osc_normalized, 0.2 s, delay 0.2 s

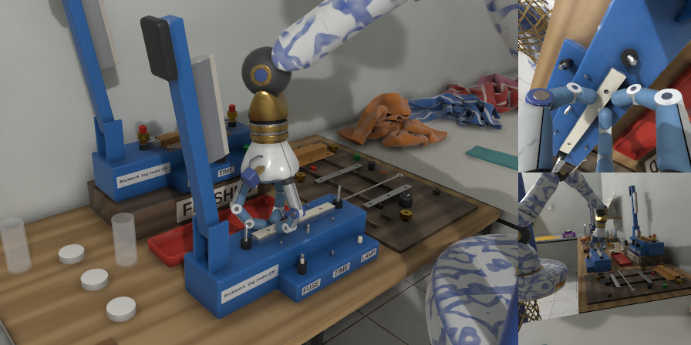R 230 413 79, -15 -6 -99, 79 59 -15, 20, tips 0 -19 133, 15 9 132, -14 9 132. Base. Camera -494 504 528, 90 -8 -43, -8 -100 3

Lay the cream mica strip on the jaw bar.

[0.000, 0.000, 0.000, 0.000, 0.000, 0.000, 0.93, 0.000, 0.000, 0.000, 0.000, 0.000, 0.000, 0.000, 0.000, 0.000, 0.000, 0.000, 0.000]
